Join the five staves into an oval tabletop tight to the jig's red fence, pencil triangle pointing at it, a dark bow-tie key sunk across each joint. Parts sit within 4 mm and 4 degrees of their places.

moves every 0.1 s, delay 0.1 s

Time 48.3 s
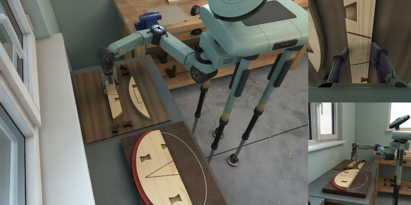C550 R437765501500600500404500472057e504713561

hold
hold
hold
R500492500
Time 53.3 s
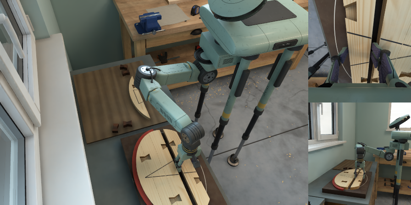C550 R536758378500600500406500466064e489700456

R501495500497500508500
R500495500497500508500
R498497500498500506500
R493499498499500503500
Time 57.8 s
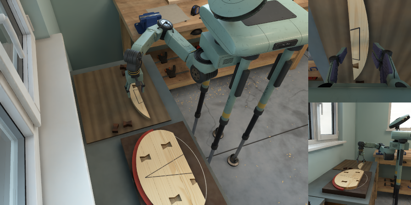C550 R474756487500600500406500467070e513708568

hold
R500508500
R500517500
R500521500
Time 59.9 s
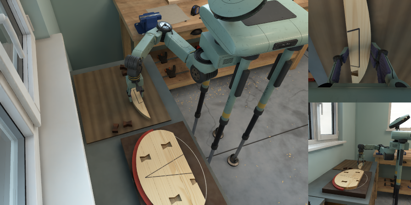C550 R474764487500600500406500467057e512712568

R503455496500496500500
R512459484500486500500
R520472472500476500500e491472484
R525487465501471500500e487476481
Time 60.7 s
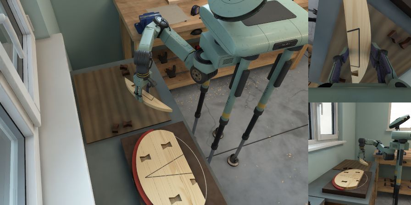C550 R487744469500600500438500422057e504698556

R527500463500468500500
R527500463500468500500
R527500463499468499500
R527500464499469499500
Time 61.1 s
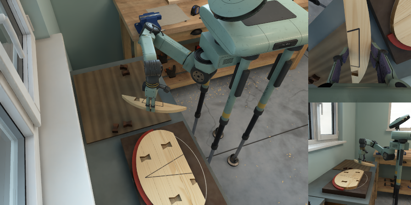C550 R499744452499600501483501402057e492698541

R527499463499468499500
R527499462500468500500
R527500463500468500500
R527500464499468500500
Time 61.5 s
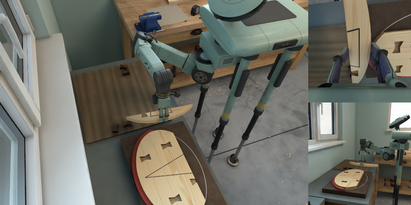C550 R511744436500600501530501405057e483699520

R526500464499469500500
R526500463499469500500
R527500463500468500500
R527499463500468500500e503500448
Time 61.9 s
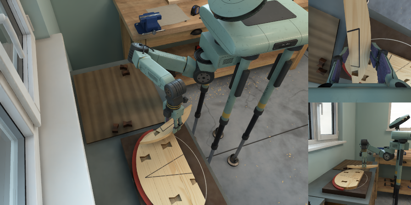C550 R522744420500600500571501429057e479700497

R527499463499468499500e506501451
R527500463499468499500
R527500463499468500500
R527500463499468500500
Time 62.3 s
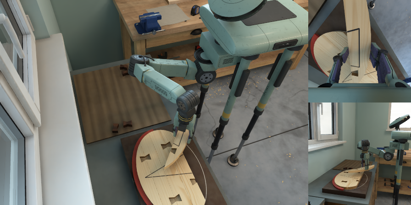C550 R534744404500600501596500471057e481701475

R526500464499469500500
R525503466499471500500
R521507471499475500500
R513515482499484500500
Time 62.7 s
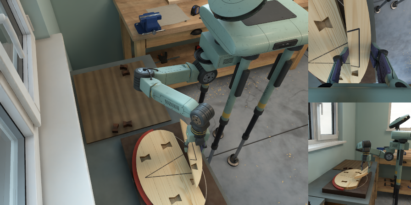C550 R546745388500600501598500518057e488703455

R505522492499493500500
R501523497
R500518500
R500509500
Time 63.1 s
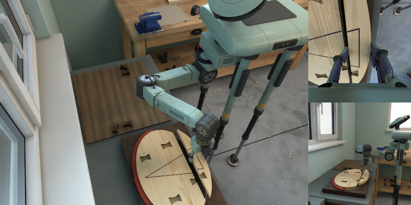C550 R550753383500600500594500533057e491708449

hold
hold
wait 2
R500503501
R500506501
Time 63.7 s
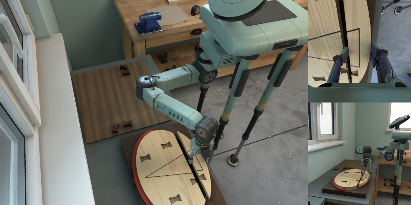C550 R550755383500600500594500533057e490709450

R500507500
R501506500500500500510
R501503500500500500507
hold
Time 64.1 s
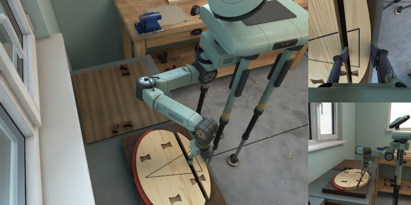C550 R550758383500600500595500533058e490711450

hold
hold
R501498500498499504500
R501495500497499509500
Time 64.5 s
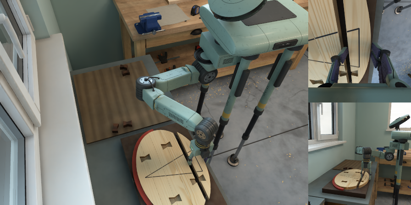C550 R550758383499600500595501533064e490711450

R500495500497500509500
R497497499498501506500
R493499498499500503500
R489499497
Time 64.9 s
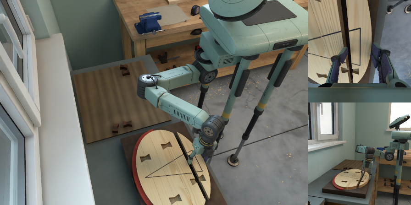C550 R549756383488599496594513533064e492706448

R488500496
R490500497
R493500497
R495500498
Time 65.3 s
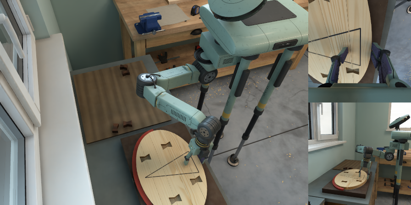C550 R545756382488599496594513533065e491706450

hold
hold
R495500498
R494500498
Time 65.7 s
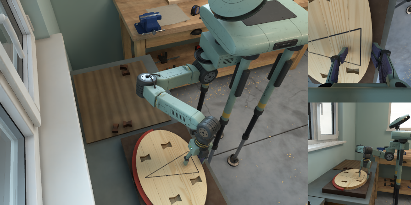C550 R545756382489599496593512534065e491706450

hold
hold
R498500499
R500498500499501501500
R500490500500501498500
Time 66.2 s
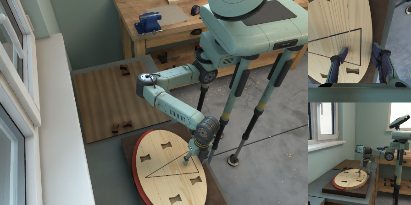C550 R545756382489599496594512533065e491706450

R498481502502503495492
R492477507502511493500
R484477512502520492500
R478485517501527495500
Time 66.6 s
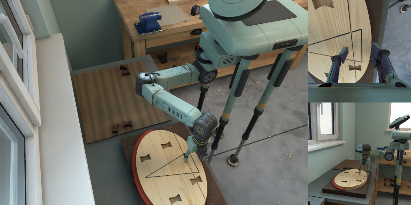C550 R543750383495600499596505526060e489705452

R476496518500530498500e490481533
R475500519500531500500e492477535
R475500519501531500500e493485532
R475500519501530500500
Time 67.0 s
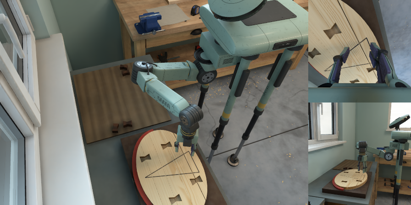C550 R533746391500600499599500483057e485699466

R474500519500530500500
R475499518500530500500
R475500518501530500500e494502526
R475500518501530500500e494504526
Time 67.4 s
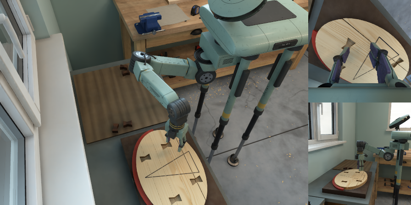C550 R522746399500600500581500441057e482696479

R475500519500530500500e497498528
R476500519500530500500
R475500519501531500500
R475500518501530500500
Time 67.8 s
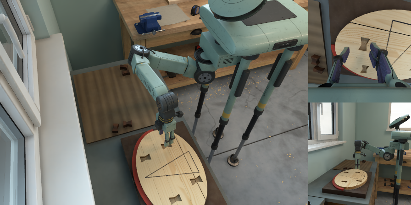C550 R511746407500600500546500411057e480696492

R474500518500530500500
R475500518500530500500
R475500519500531501500
R475500519501530501500
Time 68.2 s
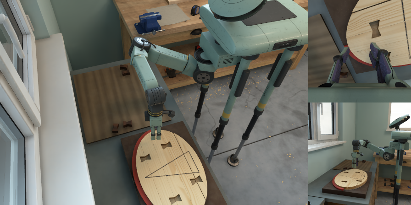C550 R500746415500600500501500400057e481693503

R475500518501530500500
R475500518500530500500e503502521
R475500519500529500500
R475500519500530500500
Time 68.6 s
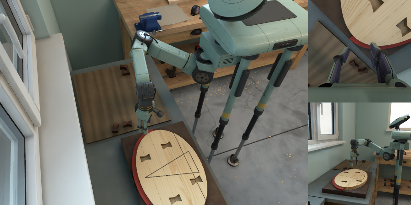C550 R489746423500600500456500410057e483692513

R475500518500530500500e503503517
R475500518500530500500e500511516
R475500519500530500500e503506515
R475500519501530501500e506498514
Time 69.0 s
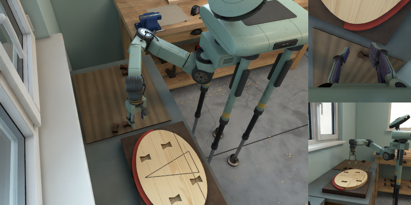C550 R478746431500600500421500439057e485694521

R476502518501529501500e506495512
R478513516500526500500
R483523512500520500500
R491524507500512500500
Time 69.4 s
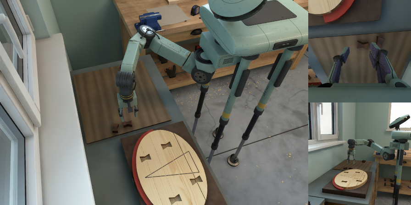C550 R468748439500600500403500478057e487693527

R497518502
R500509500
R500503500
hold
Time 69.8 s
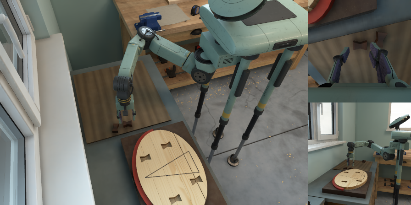C550 R465756441500600500401500488057e486696529

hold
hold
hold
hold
